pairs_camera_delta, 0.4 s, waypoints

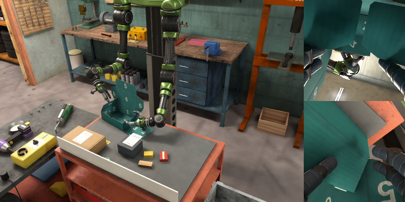R -332 -11 1994, 45 74 50, -21 -45 87, 48, tips 0 -32 145, 12 32 147, -12 33 147. L -156 117 1860, -72 -24 65, -66 50 -56, 76, tips 0 43 147, 12 -47 147, -12 -53 147. Base. Camera 1968, -4 -86 -52

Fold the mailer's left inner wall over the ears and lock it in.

R: position x=+13 y=+43 z=-2 rotation rx=-19.8 ry=-24.9 rz=+1.9 grip=+5 thumb thumb_x=+0 thumb_y=-4 thumb_z=+1 index index_x=+0 index_y=+0 index_z=+0 middle middle_x=+0 middle_y=+0 middle_z=+0 | L: position x=+1 y=+6 z=+5 rotation rx=+0.1 ry=+0.3 rz=-0.6 grip=+28 thumb thumb_x=+0 thumb_y=+22 thumb_z=-3 index index_x=+0 index_y=-13 index_z=-1 middle middle_x=+0 middle_y=-1 middle_z=+0 | base forward=+0 left=+0 turn_left=+0.0
